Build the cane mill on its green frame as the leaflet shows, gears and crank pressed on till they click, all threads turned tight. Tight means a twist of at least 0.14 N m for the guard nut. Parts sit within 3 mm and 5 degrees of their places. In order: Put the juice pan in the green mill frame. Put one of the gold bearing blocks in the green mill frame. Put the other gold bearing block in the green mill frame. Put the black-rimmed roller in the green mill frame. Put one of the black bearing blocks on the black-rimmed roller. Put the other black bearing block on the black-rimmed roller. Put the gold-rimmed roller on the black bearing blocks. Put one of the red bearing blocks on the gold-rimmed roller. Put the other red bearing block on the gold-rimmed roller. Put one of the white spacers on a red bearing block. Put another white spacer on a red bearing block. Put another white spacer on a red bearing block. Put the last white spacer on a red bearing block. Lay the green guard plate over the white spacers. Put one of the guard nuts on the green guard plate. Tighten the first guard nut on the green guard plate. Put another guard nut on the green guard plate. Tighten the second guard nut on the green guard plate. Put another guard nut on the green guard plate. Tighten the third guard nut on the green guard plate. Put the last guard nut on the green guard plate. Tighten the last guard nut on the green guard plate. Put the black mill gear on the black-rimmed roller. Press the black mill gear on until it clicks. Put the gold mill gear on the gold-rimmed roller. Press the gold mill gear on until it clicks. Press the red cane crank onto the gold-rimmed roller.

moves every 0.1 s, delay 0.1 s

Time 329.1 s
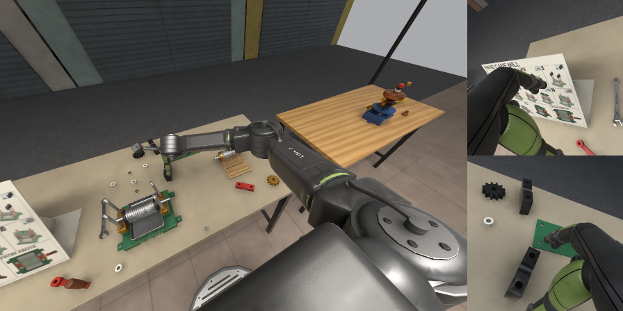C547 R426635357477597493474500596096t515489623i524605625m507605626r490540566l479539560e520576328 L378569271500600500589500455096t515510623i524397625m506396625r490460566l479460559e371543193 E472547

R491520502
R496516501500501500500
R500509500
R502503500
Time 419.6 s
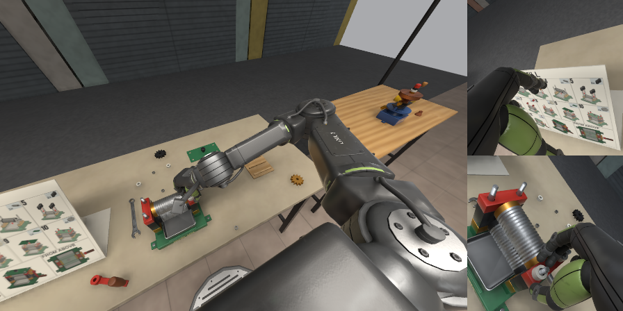C547 R463619309499600499415499553029t515524625i524569625m506569625r490541564l479540558e552563335 L377570271500600500589500455096t515510623i524397625m506396625r490460566l479460559e371543193 E472547

R504490502500502500500 L504500515t500484501i500511500m500512500
R509479505500504500500i500503501r500499501 L506502531500501500500t500485501m500512500
R521472513500510500500i500499500 L510503546500502500500t500487500i500505498m500512500
R533467521500516500500i500498500 L512504555500502500500t500487500i500508499m500512500
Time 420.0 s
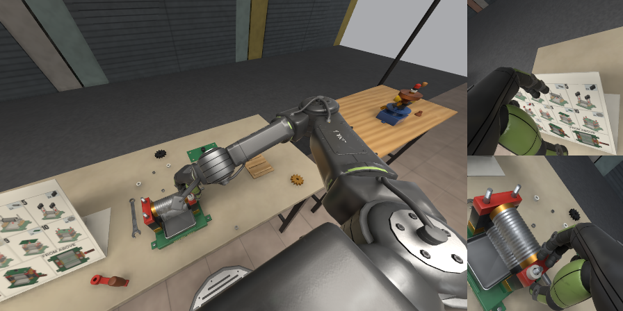C547 R465615311499600499417499556031t515524625i524572626m506569625r490540565l478539559e554560335 L378571278500600500589500454074t515497624i524408626m506406625r490460566l479460559e371542200 E472547

R542466526500520500500i500497500 L513504559t500487500i500512500m500512500
R546466529500522499500 L513505559501502501500t500488500i500513500m500512500
R547467530500523499500 L511510554t500497500i500512500m500511500
R548466531500524499500e542484482 L509518548501502500500t500498500i500505500m500505500
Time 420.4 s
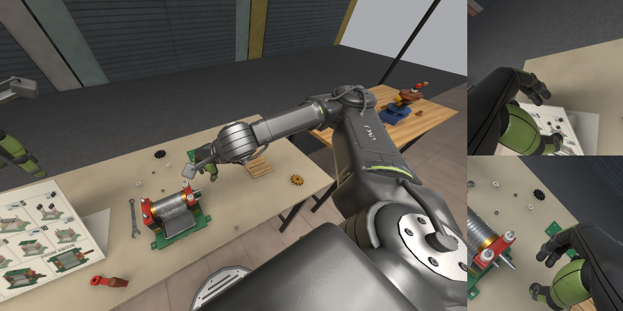C547 R481600321499600500436499577030t515524625i524569626m506569625r490540566l478539559e570552331 L382573303500600499588500452046t515481625i524420625m506421625r490460566l479460559e373539223 E472547

R548467530500524499500e537485480 L507531537t500498500i500505500m500504500
R548467531500524499500 L505543528501501500500t500496499i500502500m500503499
R546467531500524499500 L503551520t501481495i499510498m500510497r500499498l500500499
R546466531500524499500 L502555517t500493499i500504500m500504499r500499500l500501500
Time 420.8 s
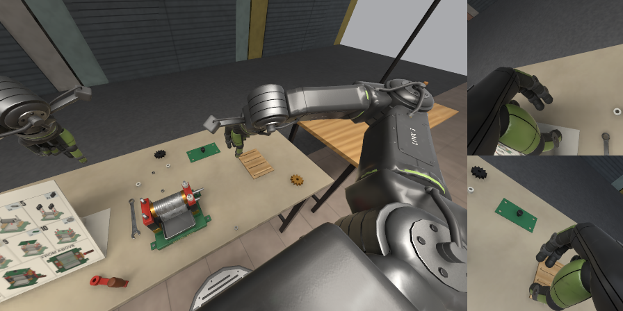C547 R502586335499600500467500595029t515524625i524569626m506569625r490540566l478539559e587546322 L385587321500600499587500450035t515478624i524427625m506429625r490460566l479460559e378544238 E472547

R545467530500523499500 L503558516501501500500t500504501i500499500m500497501r500500501
R542470528500521499500 L503558515l500500501
R532477520501516499500 L503558515
R521485512501511499500 L503557516
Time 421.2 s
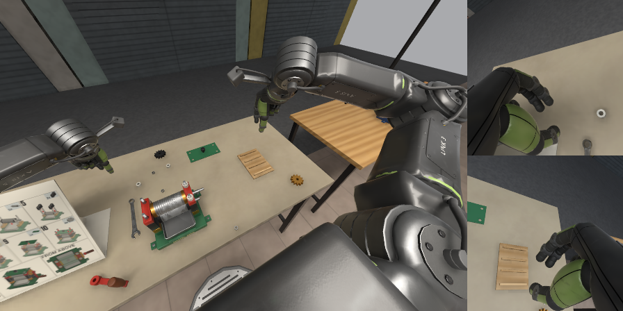C547 R522572348499600499501501600029t515524625i524569626m506569625r490540566l478539559e596545315 L386612329500600499586500449030t515475624i523429625m506430625r490460566l479461559e380555245 E472547

R510492506 L503555515501501500500
R502497501500502499500 L502549513
L501537509
L501523506
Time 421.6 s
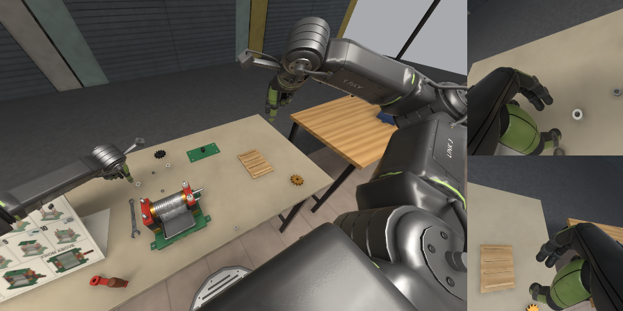C547 R528569351500600499511501599029t515524625i524569626m506569625r490540566l478539559e597545314 L387636336500600499586500448033t515477624i523428625m506429625r490460566l478461560e387567252 E472547

L500510502
hold
hold
hold
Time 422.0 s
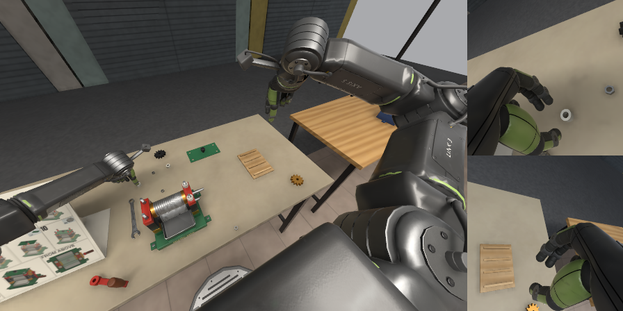C547 R527569351500600499511501599029t515524625i524569626m506569625r490540566l478539559e597545314 L388643338499600500586501448033t515477624i523428625m506429625r490460566l478461560e389571254 E472547

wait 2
R499498499
R498498499 L500499499
hold
R499499498
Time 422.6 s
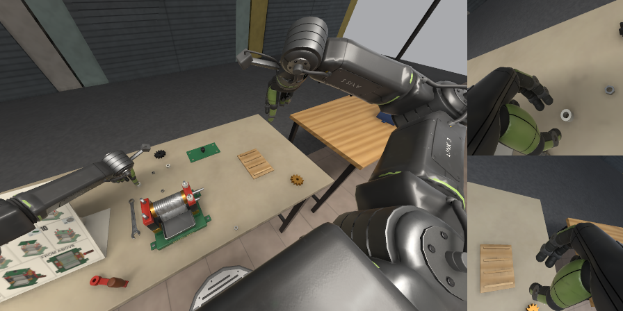C547 R527569351500600499511501599029t515524625i524569626m506569625r490540566l478539559e596545314 L388643338499600500586501448033t515477624i523428625m506429625r490460566l478461560e389571254 E472547

hold
hold
L499508502500500499500
L498518506
L498523506
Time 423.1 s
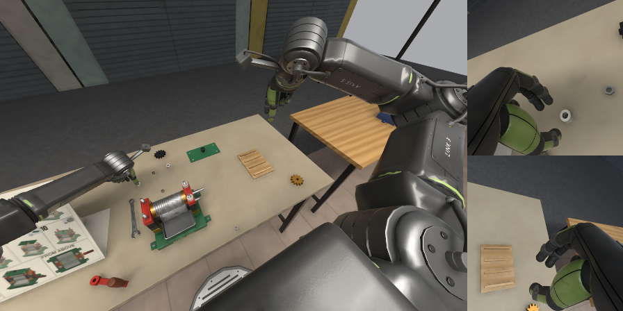C547 R527569351500600499511501599029t515524625i524569626m506569625r490540566l478539559e596545315 L387644338500600500586500448033t515477624i523428625m506429625r490460566l478461560e390572255 E472547

L498522505
L499516502
L499509499
hold
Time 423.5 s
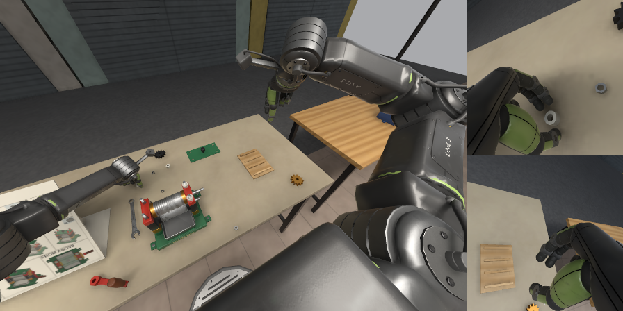C547 R527569351500600499511501599029t515524625i524569626m506569625r490540566l478539559e596545314 L387654341500600500586500448033t515477624i523428625m506429625r490460566l478461560e394577257 E472547

hold
L500499499
hold
Lt500495500i500504500m500505500
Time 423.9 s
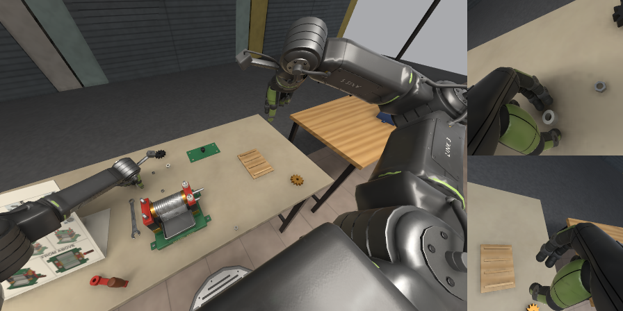C547 R527569351500600499511501599029t515524625i524569626m506569625r490540566l478539559e596545315 L387655341500600500586500448033t515477624i523428625m506429625r490460566l478461560e395578257 E472547

hold
Lm500505500
Lt500496500i500503500m500505500
Li500503500m500505500
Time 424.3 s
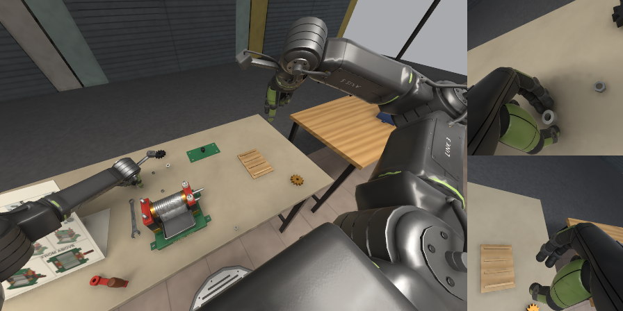C547 R527569351500600499511501599029t515524625i524569626m506569625r490540566l478539559e596545314 L387655341500600500586500448024t515473624i523432625m506434625r490460566l478461560e395578257 E472547

Lt500497500i500503500m500505500
Lt500497500i500503500m500505500
Lt500496500i500503500m500505500
Lt500501500i500504500m501500500
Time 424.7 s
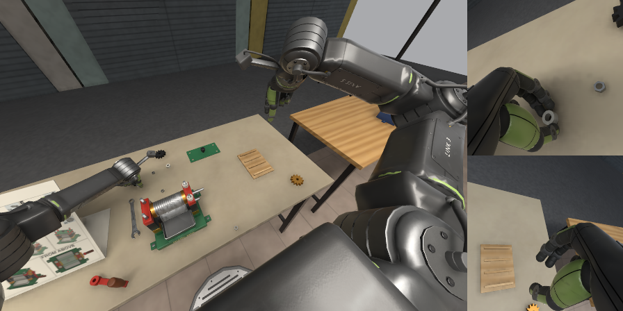C547 R527569351500600499511501599029t515524625i524569626m506569625r490540566l478539559e596545315 L387655341500600500586500448016t516470624i523436625m506439626r490460566l478461560e395578257 E472547

hold
Li500504501
Li500504500
Li500505500
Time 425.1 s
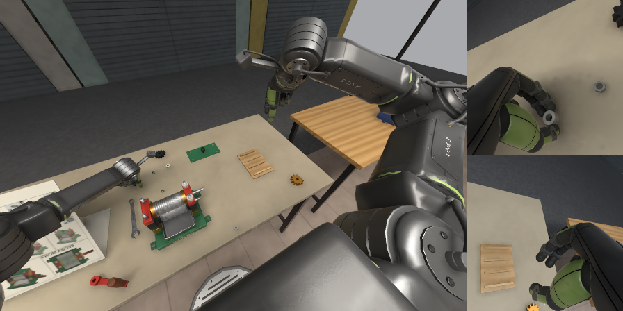C547 R527569351500600499511501599029t515524625i524569626m506569625r490540566l478539559e596545315 L387655341500600500586500448016t515471624i524440626m507439625r490460566l478461560e395578257 E472547

Lt500497499i500502499m499501499
Lt500492498i500502499m499503499r500500498l501500498
Lt500493499r500500497
L499498499t501495499r500500497l501500497
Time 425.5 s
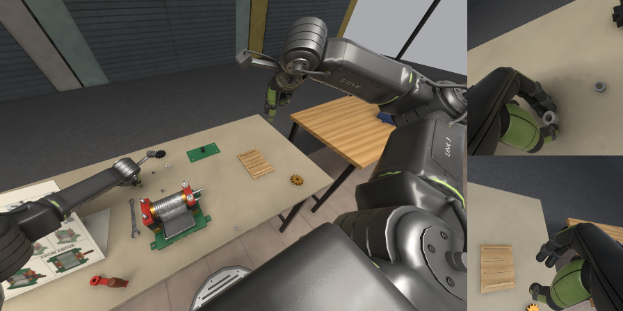C547 R527569351500600499511501599029t515524625i524569626m506569625r490540566l478539559e596545315 L387655341500600500586500448013t515469624i524441625m506441625r490460565l479461559e395578257 E472547

L499495499i499503499r500500497
L499490499t502495499i499504499m500502499r500500497l500500498
L500484498l500500498
L500481498t501494499r500499498
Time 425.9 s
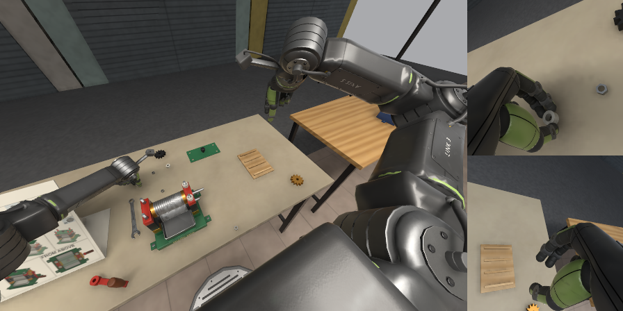C547 R527569351500600499511501599029t515524625i524569626m506569625r490540566l478539559e596545314 L387652341500600500586500448013t515469624i524441626m506441625r490460561l479461556e394577257 E472547

L500483499i499505499r500499498l500499498
L500488499m500502500
Li499505498r499499498
Lt501493498m500503499l500499499
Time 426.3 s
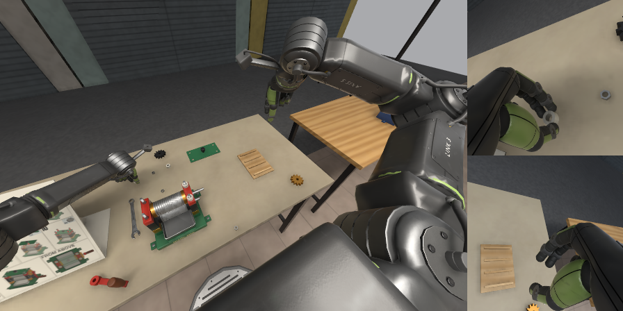C547 R527569351500600499511501599029t515524625i524569626m506569625r490540566l478539559e596545315 L387646341500600500586500448012t515469624i524441626m506441625r490459559l479460554e392573257 E472547

L499499498
Lr500499499l500499499
L501496497500501500500r500499499
L505481493500505500500
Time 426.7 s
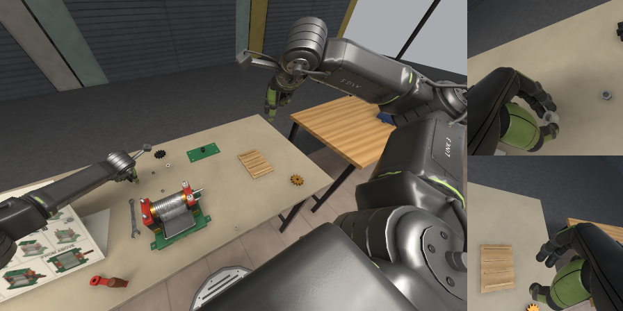C547 R527569351500600499511501599029t515524625i524569626m506569625r490540566l478539559e596545314 L387646341500600500586500448012t515469624i524442625m506442625r490458558l478459553e392573256 E472547

L510464487500510500500
L515451481500514500500t502492498r500500499
L519443476500517500500i499505499l500500499
L523447472500521500500r500499499
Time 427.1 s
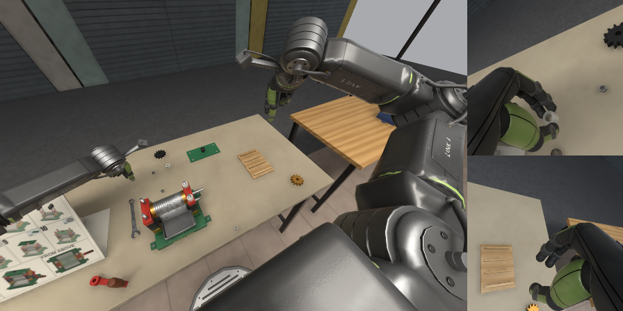C547 R527569351500600499511501599029t515524625i524569626m506569625r490540566l478539559e596545314 L392629335500600500576500435012t515469624i524441625m506442625r490458557l478458552e385565250 E472547

L527456468500525500500t501492498r500499499
L532471462499530499500i499506498m500503499
L536483457499534499500e484488464
L538489456500535499500e487491466
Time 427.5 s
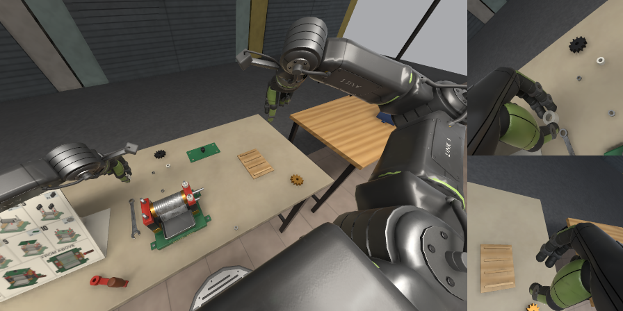C547 R527569351500600499511501599029t515524625i524569626m506569625r490540566l478539559e596545315 L405613321500600500544500410012t516469624i524442626m506442625r490457556l478458551e376555236 E472547

L537491458500534499500
L528493467500526499500
L518496478500517499500
L510498489500509499500
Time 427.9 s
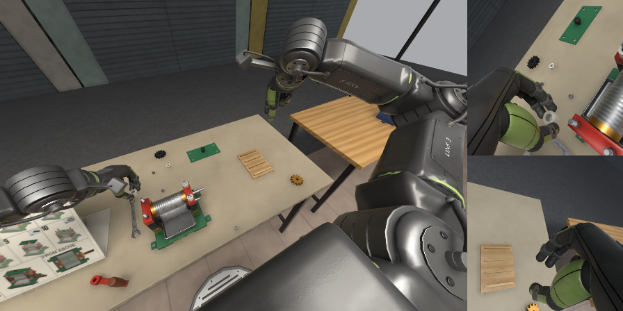C547 R527569352500600499511501599029t515524625i524569626m506569625r490540566l478539559e596545315 L419610306500600501503501400012t515469624i524442626m506442625r490457556l478458551e371553223 E472547

hold
hold
L500499499499500500500
hold
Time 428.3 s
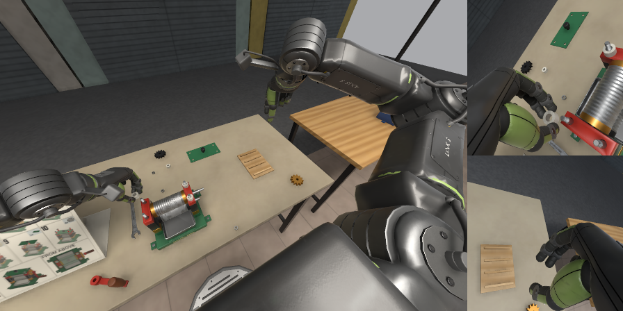C547 R527569352500600499511501599029t515524625i524569626m506569625r490540566l478539559e596545315 L421610304501600500497500400012t515469624i524442626m506442625r490457556l478458551e371552221 E472547

hold
L503502499501500500500
L507504498
L506506498501500500500
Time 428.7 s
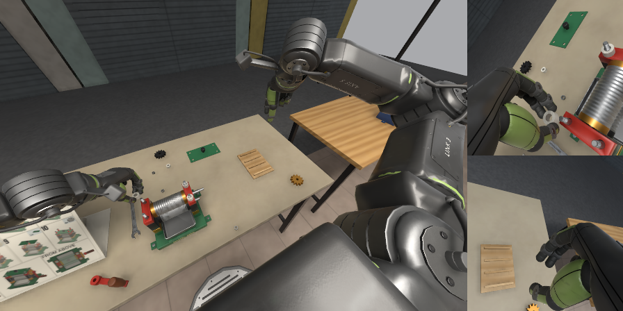C547 R527569352500600499511501599029t515524625i524569626m506569625r490540566l478539559e596545315 L422611304500600501497501400012t515469624i524442626m506442625r490457556l478458551e371553222 E472547

L503508498
L502510498
L501511499
L500511499
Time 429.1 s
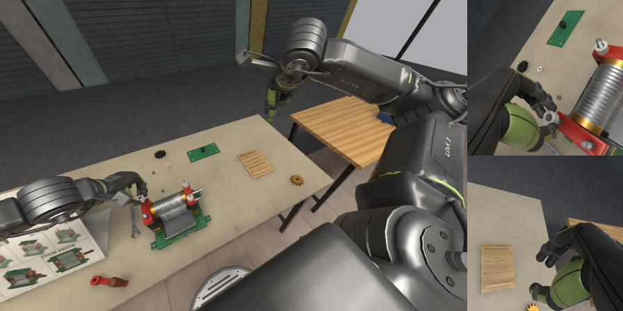C547 R527569352500600499511501599029t515524625i524569626m506569625r490540566l478539559e596545315 L423615304500600501497501400012t515469624i524442626m506442625r490457556l478458551e371555223 E472547

L499511499
L499509499
L500505499t501494499i499504499
Lt500498500i500501500m500501500
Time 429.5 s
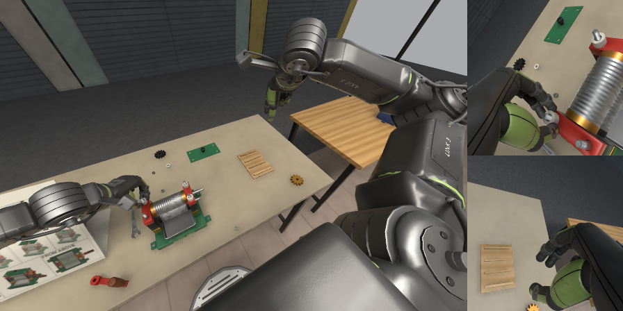C547 R527569352500600499511501599029t515524625i524569626m506569625r490540566l478539559e596545315 L423619304500600501497501400012t515469624i524442626m506442625r490457556l478458551e371557223 E472547

L500500499t500501500i500499500m500499500
Lt500503500i500497500m500497500
Lt500505500i500495500m500495500
Lt500509500i500488499m500490500r500502503l501502502
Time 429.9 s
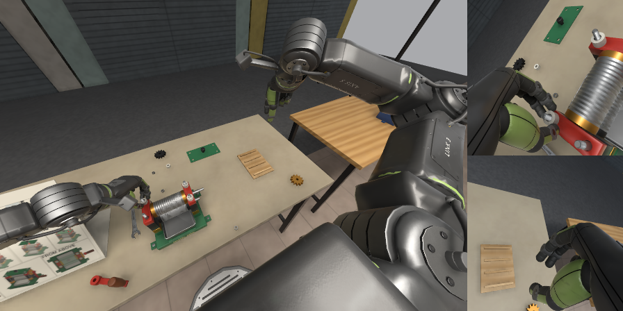C547 R527569352500600499511501599029t515524625i524569626m506569625r490540566l478539559e596545315 L423619304500600501497501400015t515471624i524440626m506440625r490457556l478458551e371558223 E472547

Lt500510500i499490499r500501503l500501503
Lt500509500i499495500r500502507l501502506
Lt500507500r500501505
Li500501500r500500504l500500503
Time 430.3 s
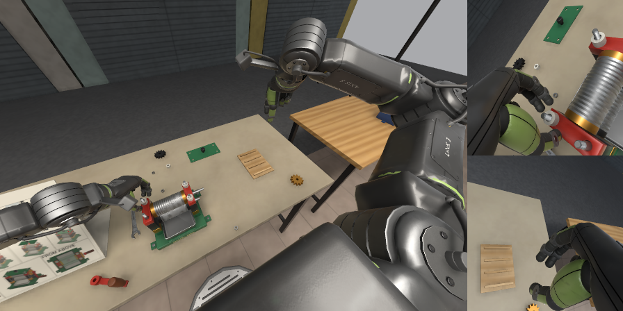C547 R527569352500600499511501599029t515524625i524569626m506569625r490540566l478539559e596545315 L423620304500600501497501400034t515480624i524429625m506431625r490459562l478461556e371558223 E472547

Lt500496500r500500502l500500502
Lt500494500r500500502
hold
L500497499501499500500r500501501l501500501
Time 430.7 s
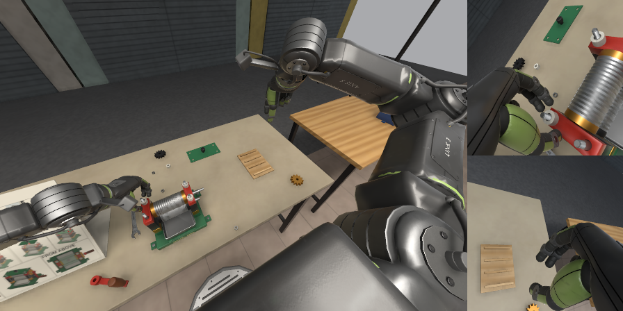C547 R527569352500600499511501599029t515524625i524569626m506569625r490540566l478539559e596545315 L423620304500600501497501400032t515478624i524430625m506431625r490459565l478461559e371558223 E472547

L504491499501497500500t500498500
L508485500500494500500t500500501i500498500m500498500
L511486509499488500500t500501500
L511491521499484500500
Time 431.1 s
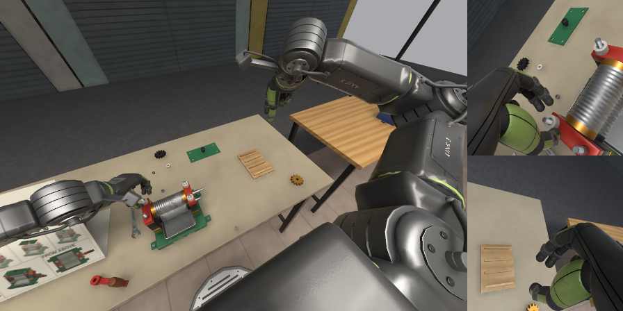C547 R527569352500600499511501599029t515524625i524569626m506569625r490540566l478539559e596545315 L425616305500600501504501400032t515477625i524429625m506430625r490460566l479461560e372557225 E472547

L502496539500485500500e516497540
L491500553500487500500e519498539
L484503559500489500500e521500538
L483508559500490500500e524505537
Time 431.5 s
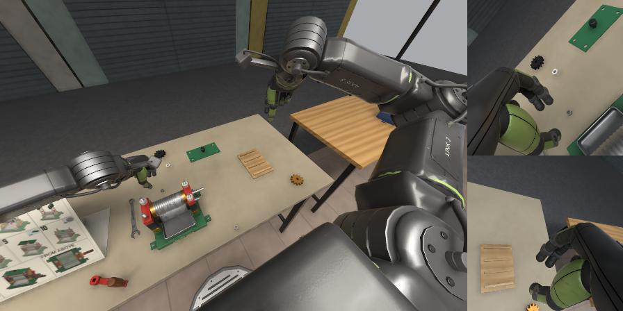C547 R527568352500600499511501599029t515524625i524569626m506569625r490540566l478539559e596545315 L424614324500600500526500403033t515477624i524429625m506429625r490460566l479461560e378555241 E472547

L486521552501490501500e526515535
L490535543501491501500
L493546537501491500500
L496550531501491500500
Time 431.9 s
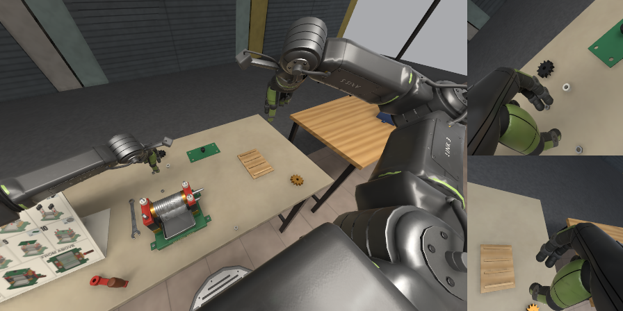C547 R527569351500600499511501599029t515524625i524569626m506569625r490540566l478539559e596545315 L418626346500600500540500408033t515477624i524429625m506429625r490460566l479461560e389561256 E472547

L497541521501493501500
L498527513501496501500
L498513505501498500500
hold
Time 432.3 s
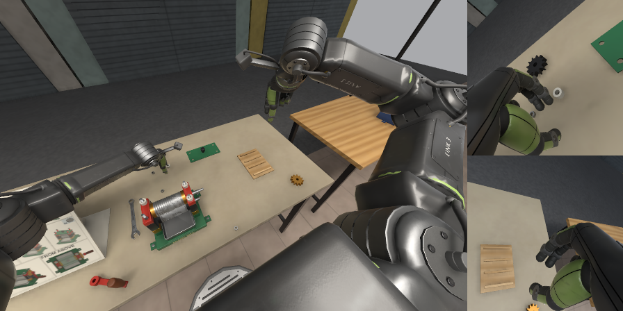C547 R527569351500600499511501599029t515524625i524569626m506569625r490540566l478539559e596545314 L417642354500600500548500412033t515477624i524429625m506429625r490460566l479461560e400571264 E472547

hold
hold
hold
hold
L500499499 B503500500
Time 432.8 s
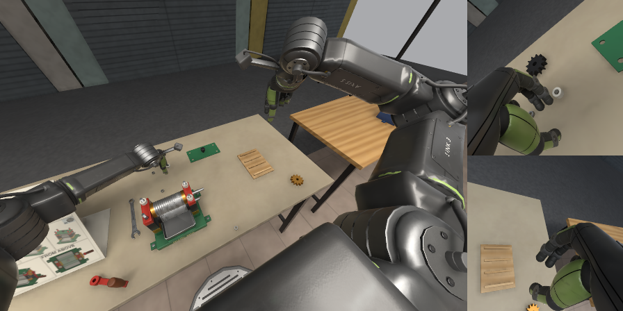C547 R527569351500600499511501599029t515524625i524569626m506569625r490540566l478539559e596545315 L417642355500600500548500412033t515477624i524429625m506429625r490460566l479461560e400572264 E472547

B513501500
B524501500
B530501500
B527500500
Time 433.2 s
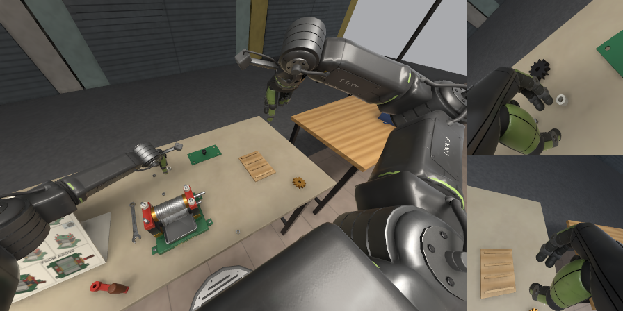C547 R526568352500600500511500599029t515524625i524569626m506569625r490540566l478539559e595545315 L417642356499600501548501412033t515477624i524429625m506429625r490460566l479461560e401572265 E472547

B516500500
hold
hold
hold
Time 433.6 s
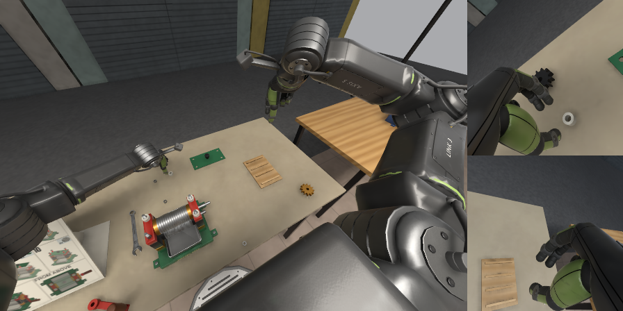C547 R528569350500600499511501599029t515524625i524569626m506569625r490540566l478539559e597544312 L418643353500600500548500412033t515477624i524429625m506429625r490460566l479461560e401572262 E472547

hold
hold
hold
hold
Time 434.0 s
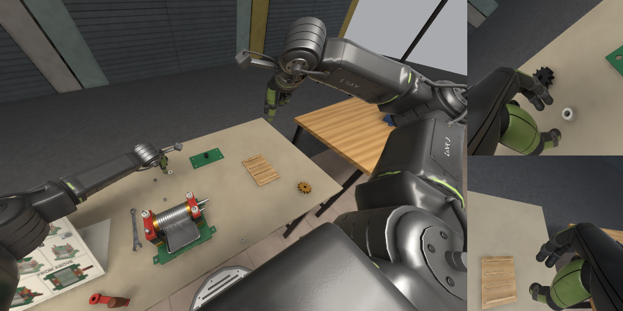C547 R527569352500600499511501599029t515524625i524569626m506569625r490540566l478539559e596545315 L417642355500600500548500412033t515477624i524429625m506429625r490460566l479461560e401572265 E472547

hold
hold
R500498497
L500501499
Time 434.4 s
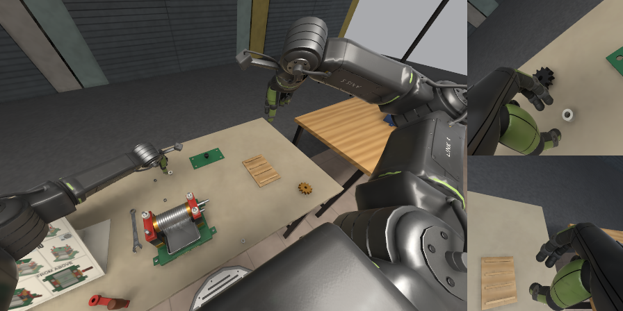C547 R527569351500600500511500599029t515524625i524569626m506569625r490540566l478539559e596545315 L417642355500600500548501412033t515477624i524429625m506429625r490460566l479461560e400572265 E472547

L500502499
hold
L499500498
hold
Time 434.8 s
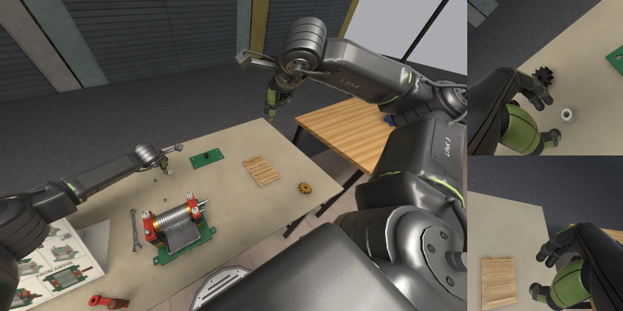C547 R527569351500600499511501599029t515524625i524569626m506569625r490540566l478539559e596545314 L417643354500600500548500412033t515477624i524429625m506429625r490460566l479461560e401572264 E472547

L500499498
L500500499
L501508503
L503517507
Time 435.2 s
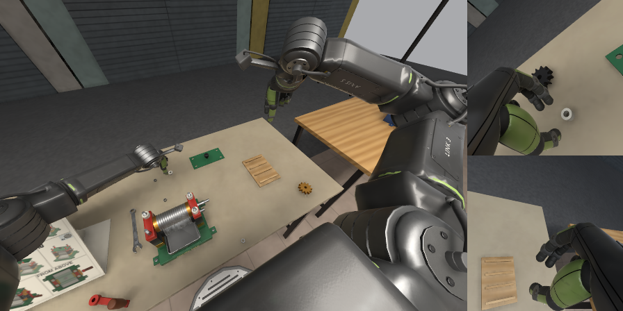C547 R527569351500600499511501599029t515524625i524569626m506569625r490540566l478539559e596545315 L417644355500600500548501412033t515477624i524429625m506429625r490460566l479461560e401573265 E472547

L503522507
L502521505
L501516502500500499500
L500509500
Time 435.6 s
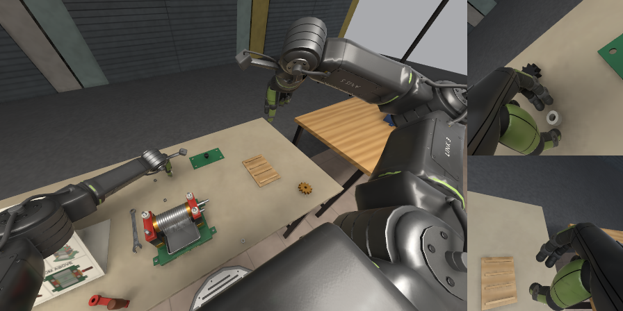C547 R527569351500600499511501599029t515524625i524569626m506569625r490540566l478539559e596545314 L418653358500600500548500412033t515477624i524429625m506429625r490460566l479461560e407578267 E472547

L500503499
hold
hold
Lt500495500i500504500m500504500
hold
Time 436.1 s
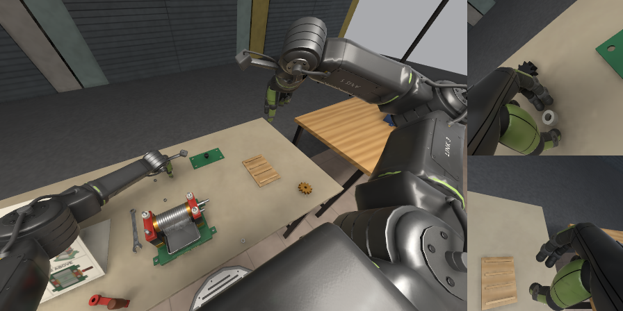C547 R527569351500600499511501599029t515524625i524569626m506569625r490540566l478539559e596545315 L418655358500600500548500412033t515477624i524429625m506429625r490460566l479461560e408579268 E472547

Li500504500m500504500
Lt500496500i500504500m500504500
Lt500496500i500504500m500504500
Lt500496500i500504500m500504500
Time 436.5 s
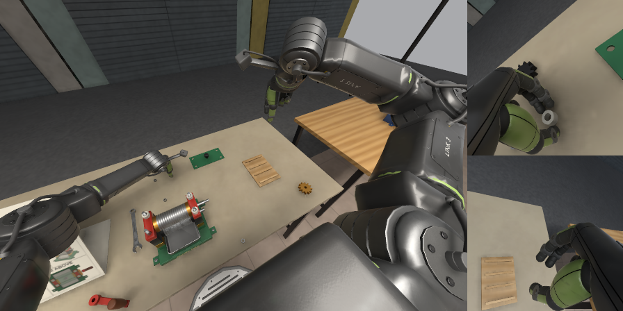C547 R527569351500600499511501599029t515524625i524569626m506569625r490540566l478539559e596545315 L418655358501600500548500412023t515473624i524434625m506435625r490460566l479461560e408579268 E472547

Lt500496500i500504500m500504500
Lt500496500i500504500m500504500
Lt500495500i500504500m500504500
Lt500495500i500505500m500504500
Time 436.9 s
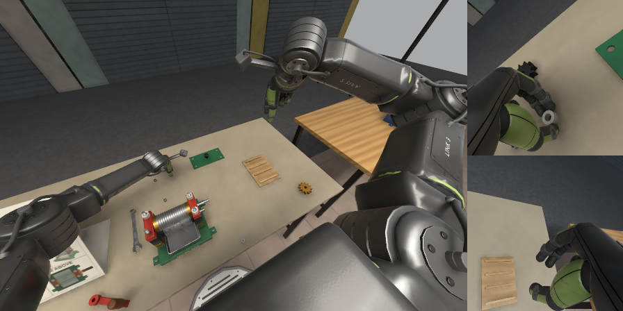C547 R527569351500600499511501599029t515524625i524569626m506569625r490540566l478539559e596545315 L418655358501600500548500412015t515470625i524439625m506439625r490460566l479461560e408579268 E472547

Lt500499500i500505500m500499500
Lt500494498i500501499m500501499
Lt501490497i499502498m500504498r500499498l500500498
Lt501489496r500500497
